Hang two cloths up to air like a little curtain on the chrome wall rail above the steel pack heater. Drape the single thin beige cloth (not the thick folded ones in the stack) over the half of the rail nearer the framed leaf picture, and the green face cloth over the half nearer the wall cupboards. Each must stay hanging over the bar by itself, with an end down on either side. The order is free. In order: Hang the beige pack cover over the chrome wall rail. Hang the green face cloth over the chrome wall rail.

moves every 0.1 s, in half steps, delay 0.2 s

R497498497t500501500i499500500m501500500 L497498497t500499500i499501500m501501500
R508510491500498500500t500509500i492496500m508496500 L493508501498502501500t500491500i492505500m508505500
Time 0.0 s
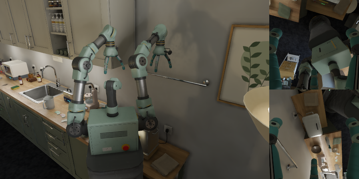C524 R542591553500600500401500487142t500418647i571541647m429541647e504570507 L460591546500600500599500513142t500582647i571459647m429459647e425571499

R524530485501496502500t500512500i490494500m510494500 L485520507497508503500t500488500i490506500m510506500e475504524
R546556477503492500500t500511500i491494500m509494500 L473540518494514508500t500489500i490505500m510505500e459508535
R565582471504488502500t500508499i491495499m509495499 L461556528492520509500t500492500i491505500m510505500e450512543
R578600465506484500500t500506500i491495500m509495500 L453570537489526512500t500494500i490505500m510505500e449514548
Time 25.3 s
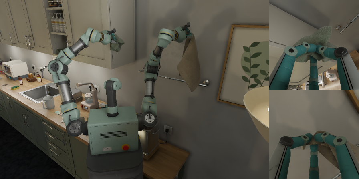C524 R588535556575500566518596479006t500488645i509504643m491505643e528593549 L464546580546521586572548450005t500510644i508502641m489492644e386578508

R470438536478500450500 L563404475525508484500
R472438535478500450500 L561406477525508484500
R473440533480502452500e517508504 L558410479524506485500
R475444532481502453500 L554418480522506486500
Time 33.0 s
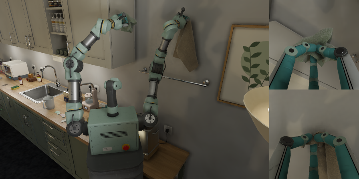C524 R588514590554480582558579481006t500487645i509503642m490504643e537592547 L485516574554490584577547457005t500510644i508503642m489492644e409573506

R574502476514468522500
R570504459511474519500
R560504459509480513500
R540504473
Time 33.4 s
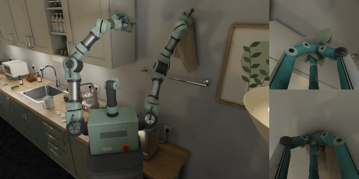C524 R597514594541479589550587498006t500487645i509503642m490504643e544590542 L484515574554490584577547457005t500510644i508503642m489492644e409573506

R522502486503494503500
hold
hold
hold
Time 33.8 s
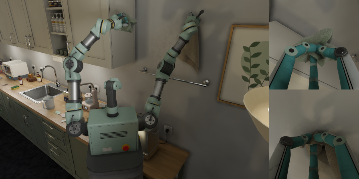C524 R604515589534478591544589505006t500487645i509503642m490504643e550589537 L485515573554490584577547457005t500510644i508503642m489492644e409573507

hold
hold
hold
hold
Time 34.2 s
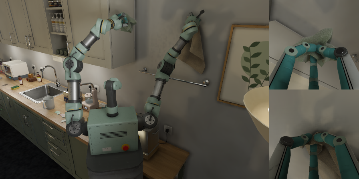C524 R604515589534478591544590506006t500487645i509503642m490504643e550589537 L484515574554490584577547457005t500510644i508503642m489492644e409573507

hold
hold
hold
hold
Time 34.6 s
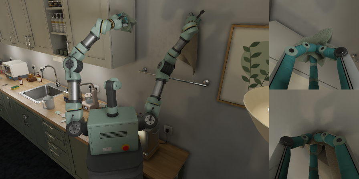C524 R604515589534478591544590506006t500487645i509503642m490504643e550589537 L484515573554490584577547457005t500510644i508503642m489492644e409573507

hold
hold
hold
hold
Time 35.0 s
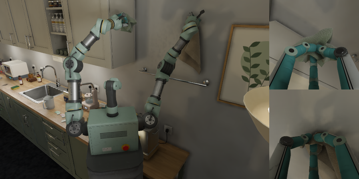C524 R604515589534478591544590506006t500487645i509503642m490504643e550589537 L484515573554490584577547457005t500510644i508503642m489492644e409573507

hold
hold
hold
hold
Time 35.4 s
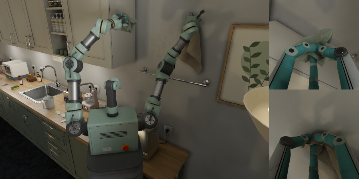C524 R604515589534478591544590506006t500487645i509503642m490504643e550589537 L484515573554490584577547457005t500510644i508503642m489492644e409573507

hold
hold
hold
hold
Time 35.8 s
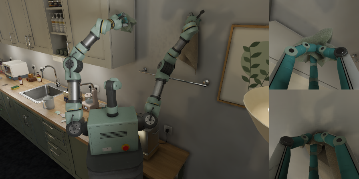C524 R604515589534478591544590506006t500487645i509503642m490504643e550589537 L484515573554490584577547457005t500510644i508503642m489492644e409573507

hold
hold
hold
hold
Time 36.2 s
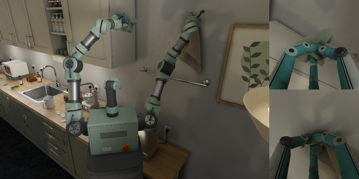C524 R604515589534478591544590506006t500487645i509503642m490504643e550589537 L484515573554490584577547457005t500510644i508503641m489492644e409573507

hold
hold
hold
hold
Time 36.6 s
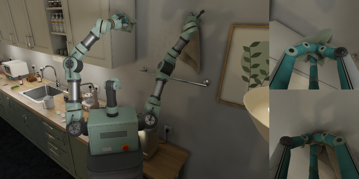C524 R604515589534478591544590506006t500487645i509503642m490504643e550589537 L484515573554490584577547457005t500510644i508503641m489492644e409573507

hold
hold
hold
hold
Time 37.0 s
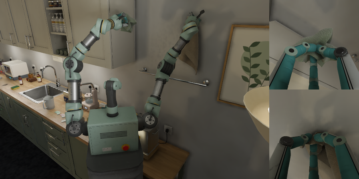C524 R604515589534478591544590506006t500487645i509503642m490504643e550589537 L484515573554490584577547457005t500510644i508503641m489492644e409573507

hold
hold
hold
hold
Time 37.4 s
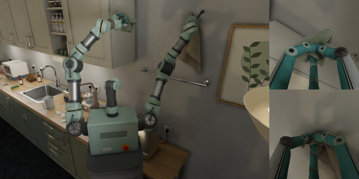C524 R604515589534478591544590506006t500487645i509503642m490504643e550589537 L484515573554490584577547457005t500510644i508503641m489492644e409573507

hold
hold
hold
hold
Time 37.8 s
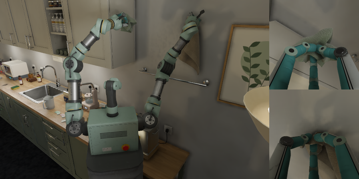C524 R604515589534478591544590506006t500487645i509503642m490504643e550589537 L484515573554490584577547457005t500510644i508503641m489492644e409573507

hold
hold
hold
hold
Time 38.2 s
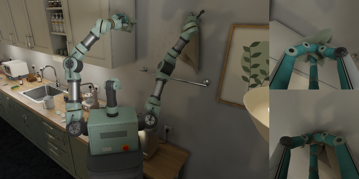C524 R604515589534478591544590506006t500487645i509503642m490504643e550589537 L484515573554490584577547457005t500510644i508503641m489492644e409573507

hold
hold
hold
R502526499497502500500
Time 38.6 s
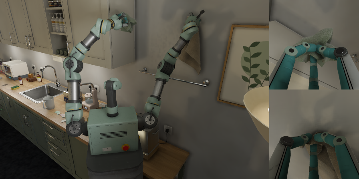C524 R604515589534478591544590506006t500487645i509503642m490504643e550589537 L484515573554490584577547457005t500510644i508503641m489492644e409573507

R503554500493504498500
R503584500490506498500e505568574
R503604503487508498500e512584582
R500614503486508499500
